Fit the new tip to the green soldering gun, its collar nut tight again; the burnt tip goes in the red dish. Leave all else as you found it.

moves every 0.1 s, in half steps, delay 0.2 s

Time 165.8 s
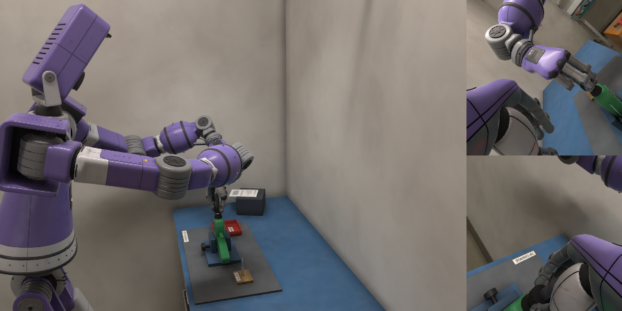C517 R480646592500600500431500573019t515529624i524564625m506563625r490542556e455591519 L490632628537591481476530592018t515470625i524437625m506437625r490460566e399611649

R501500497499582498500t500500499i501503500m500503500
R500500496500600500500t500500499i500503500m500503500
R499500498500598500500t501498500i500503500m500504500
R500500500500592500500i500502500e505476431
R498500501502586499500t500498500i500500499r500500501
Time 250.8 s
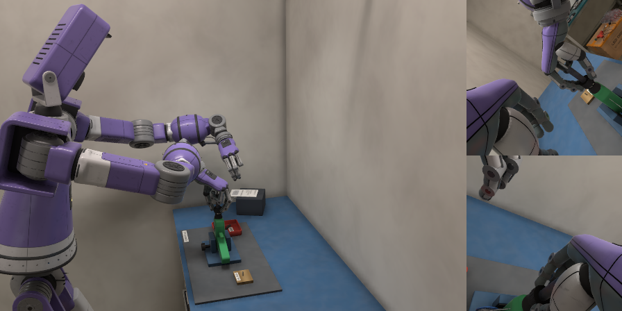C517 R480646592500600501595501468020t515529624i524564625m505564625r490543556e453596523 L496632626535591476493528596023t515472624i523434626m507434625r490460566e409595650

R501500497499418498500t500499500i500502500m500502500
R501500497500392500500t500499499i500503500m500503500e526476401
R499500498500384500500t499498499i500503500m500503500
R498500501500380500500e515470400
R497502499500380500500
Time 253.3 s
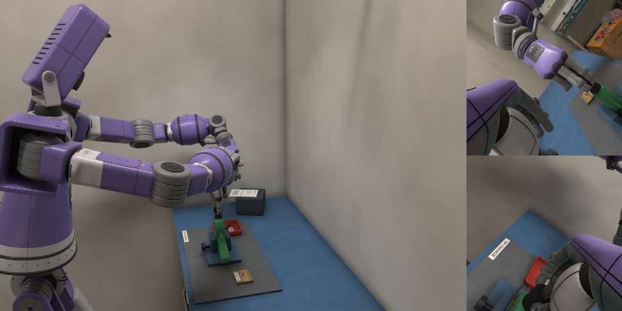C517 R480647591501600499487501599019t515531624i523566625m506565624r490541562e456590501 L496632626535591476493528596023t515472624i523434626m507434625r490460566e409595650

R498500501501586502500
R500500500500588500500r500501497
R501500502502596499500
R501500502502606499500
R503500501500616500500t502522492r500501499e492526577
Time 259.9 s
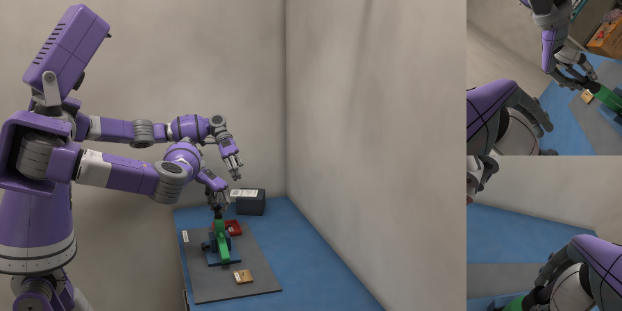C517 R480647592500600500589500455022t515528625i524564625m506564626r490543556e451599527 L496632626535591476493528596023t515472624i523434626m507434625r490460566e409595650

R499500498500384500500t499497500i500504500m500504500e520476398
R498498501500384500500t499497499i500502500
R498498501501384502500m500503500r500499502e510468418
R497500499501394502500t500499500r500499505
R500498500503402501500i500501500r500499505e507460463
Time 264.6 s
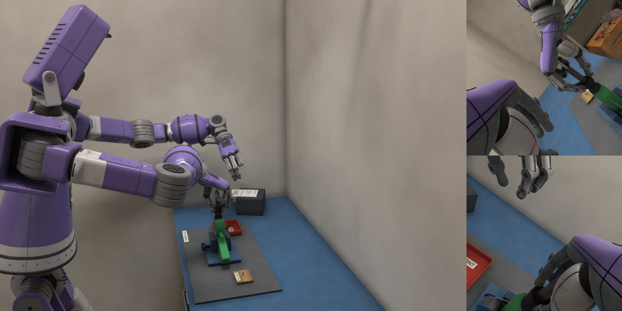C517 R480646591500600501597500524018t513530624i524565625m506562624r490543556e455594509 L496631626535591476493528596023t515472624i523434626m507434625r490460566e409595650

R499500503500500500500
hold
hold
hold
R500500500500500500500
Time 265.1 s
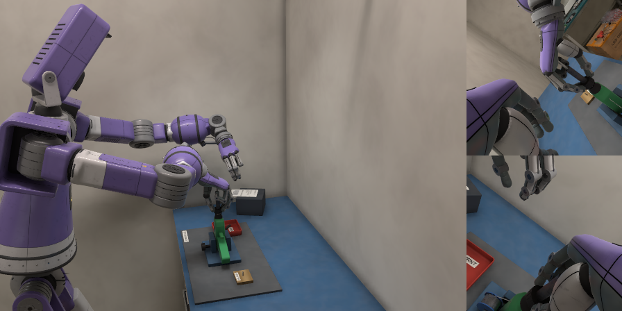C517 R480646591500600501597500524018t514530624i524565625m506562625r490543556e455594509 L496632626535591476493528596023t515472624i523434626m507434625r490460566e409595650

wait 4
R500500500
hold
hold
hold
R498502505t505512497i498492498m500496499
R497504508503498501500t501502500i500499500m500499500
R495508509500484500500t500499500i500501500m500501500
R495510509499464498500t501499500i500502500m500502500
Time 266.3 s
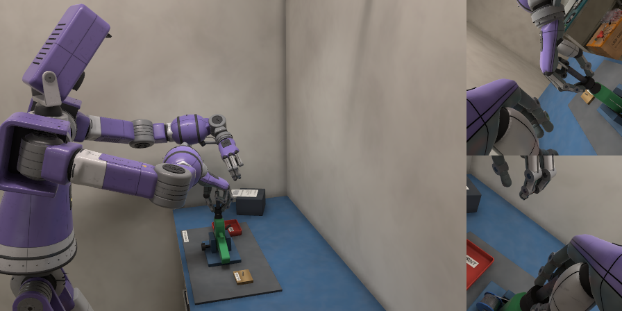C517 R480646591500600501597500524019t514529624i524565625m506562625r490543556e455594509 L496631626535591476493528596023t515472624i523434626m507434625r490460566e409595650

R497510508500432500500t501499500i500502500m500502500
R496506506501404502500t501499500i500503500m500502500e507476444
R500500500500400500500t501497500i500503500m500504500r500499503
R501498497502414499500t501501500i499496500m501500500r500497511
R502498499502446499500t501507499i499496500m500497500r500498510
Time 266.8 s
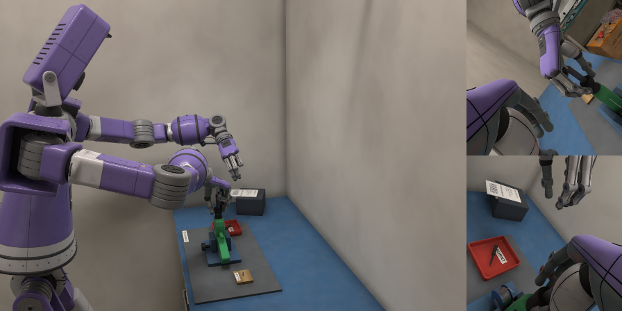C517 R479648593499600500571501571026t515526625i524568625m506566625r490543556e456592501 L496632626535591476493528596023t515472624i523434626m507434625r490460566e409595650

R503500501502478499500t501518496i499492498m500491498r500499505
R502500499t502526492i499490497m499488496r500500497
Rt502527490i499491496m499489495r500500497
Rt501526491i499492498m499488495r500500497
Rr500500497
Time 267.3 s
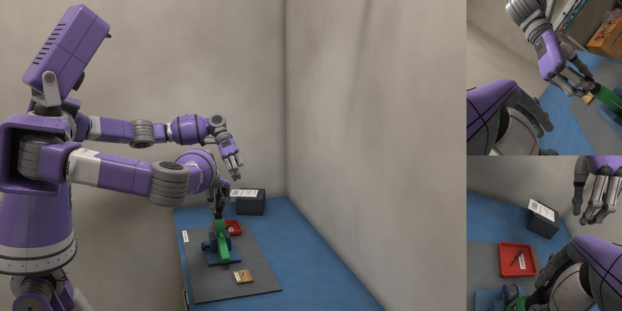C517 R479648592500600500544500590019t517529624i523561624m506565625r490540563e457588497 L496631626535591476493528596023t515472624i523434626m507434625r490460566e409595650

R503498501500506500500
R503500501500528500500r500501497
R503500501500554500500t500522493i499494498m500489496r500501497
R503500501500568500500t501520493i499496498m500490496e498514523
R504500500500570500500t503518495i499497499m500491497r500501498
R504500500499572498500t506516495i499499499
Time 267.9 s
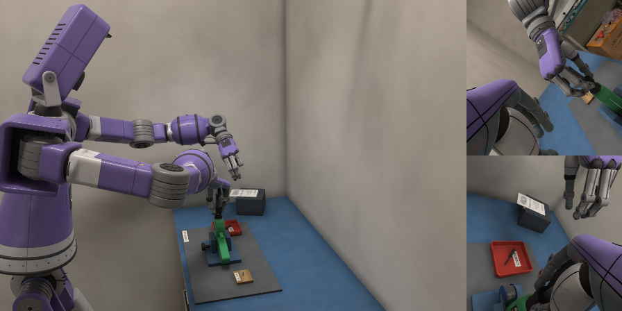C517 R479648592500600500560500580018t514530624i524560624m506565625r490541558e456590498 L496631626535591476493528596023t515472624i523434626m507434625r490460566e409595650

R504500498499568498500r500501499
R502500499500486500500t510515496i499500500m499489496r500501499e502496490
Rt510515496i499497499
Rt510516496
hold
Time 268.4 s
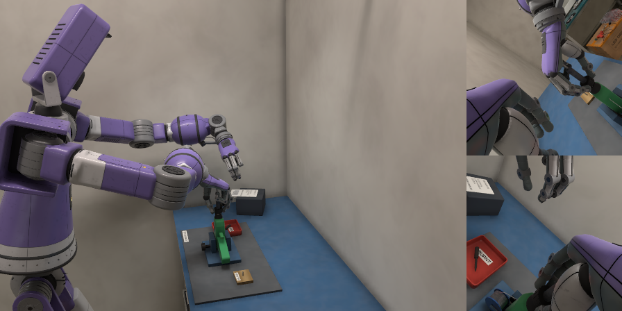C517 R479648593499600500587501550020t510529624i523562624m506566626r490542556e456593504 L496632626535591476493528596023t515472624i523434626m507434625r490460566e409595650

R497500504
Rt504511497i499497499m500494497
R496496502t501503499i500499500m500498499
R497490504t500499500i500501500m500501500
R499472503t500498500i500501500m500501500
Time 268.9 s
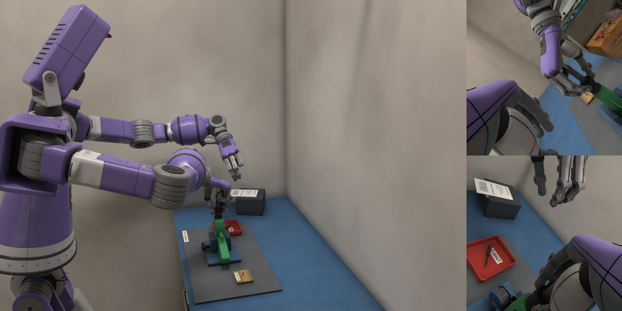C517 R479648592499600501582500558020t514529624i524562624m506565626r490543555e456592502 L496632626535591476493528596023t515472624i523434626m507434625r490460566e409595650

R500450500t501498500i500502500m500501500
R500428496t500498500i500503500m500502500
R499416494500500500500t501494500i500507501m500505500r500498505e508452494
R498412490503500496500t501495500r500497506e507452486
R496420482506500493500i500505501r500497507e503462474
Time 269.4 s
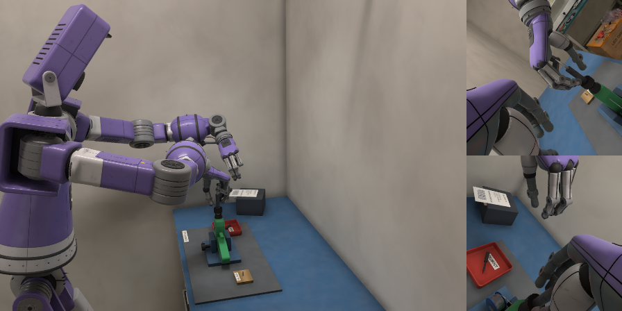C517 R479638592499600501582500558025t514526624i524565624m506568626r490543555e457588501 L496631626535591476493528596023t515472624i523434626m507434625r490460566e409595650

R489436468509500487500t501499500r500499506e499476456
R484450457513500481500
R479466446517500474500i500501500r500501503
R477476442520500473500
R479484446519500475500
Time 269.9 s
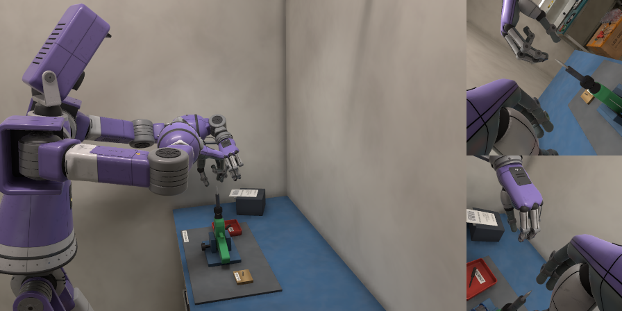C517 R477619586509599508581488557035t515522624i524571625m506572626r490540565e457579492 L496632626535591476493528596023t515472624i523434626m507434625r490460566e409595650

R482486453517500479500
R486492467510500484500
R491494480506500490500
R496498491502500495500
hold
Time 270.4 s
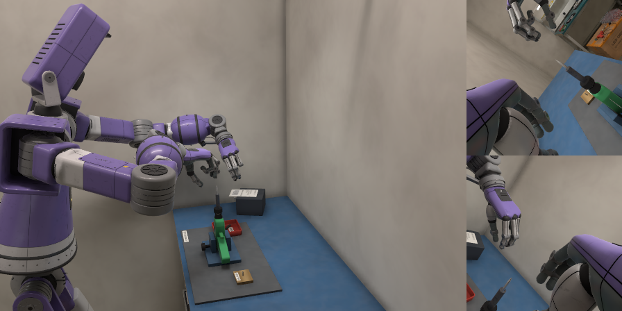C517 R473614574530593522576463554035t515522624i524572625m506572626r490540566e451583475 L496632626535591476493528596023t515472624i523434626m507434625r490460566e409595650

R500502500500500500500
hold
hold
hold
hold
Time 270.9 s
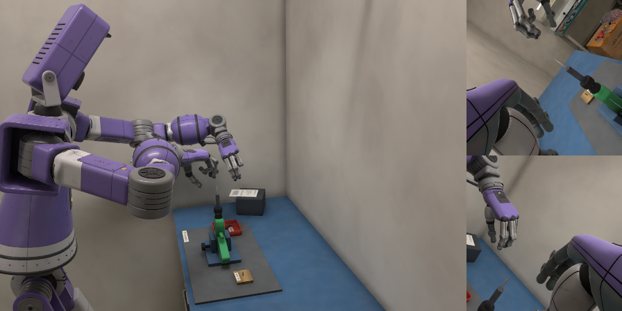C517 R473614573532592524575460553035t515522624i524572625m506572626r490540566e451584473 L496632626535591476493528596023t515472624i523434626m507434625r490460566e409595650

hold
hold
hold
hold
hold
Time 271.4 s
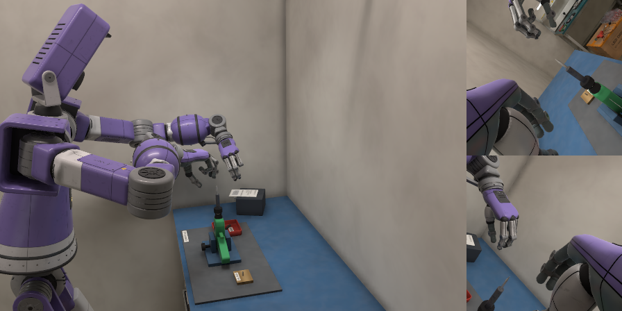C517 R473614573532592524575460553035t515522624i524572625m506572626r490540566e451584473 L496632626535591476493528596023t515472624i523434626m507434625r490460566e409595650

hold
hold
hold
hold
hold
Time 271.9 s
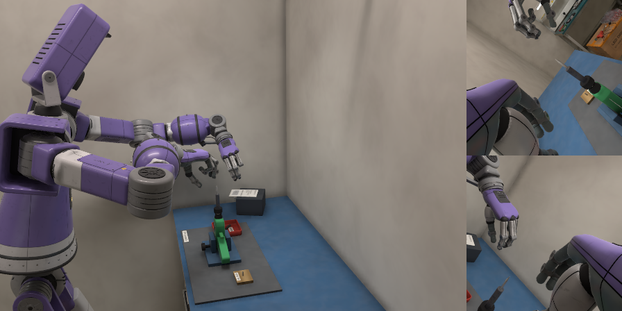C517 R473614573532592524575460553035t515522624i524572625m506572626r490540566e451584473 L496632626535591476493528596023t515472624i523434626m507434625r490460566e409595650

done
